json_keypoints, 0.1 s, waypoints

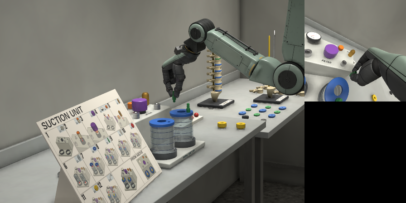R 548 -138 200, 3 -2 -100, 85 -52 4, 0, tips 19 44 148, 22 68 150, 8 54 76, -14 52 68. Base. Camera -27 1564 568, 35 -91 -22, -93 -35 -4
{"arm": {"points": [544.2, -136.3, 320.1, 539.7, -133.2, 199.8, 556.8, -143.6, 200.5], "thumb": [19.3, 44.1, 147.9], "index": [21.7, 67.9, 149.8], "middle": [8.0, 54.2, 76.1], "ring": [-13.8, 51.9, 67.8]}, "base": [0.0, 0.0, 0.000]}

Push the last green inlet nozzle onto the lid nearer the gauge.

{"arm": {"points": [529.0, -61.6, 324.3, 522.2, -55.8, 204.3, 538.9, -66.8, 204.4], "thumb": [21.7, 56.4, 144.1], "index": [23.6, 55.3, 145.3], "middle": [8.0, 54.3, 76.2], "ring": [-13.8, 52.0, 67.8]}, "base": [-0.7, 0.0, -0.001]}
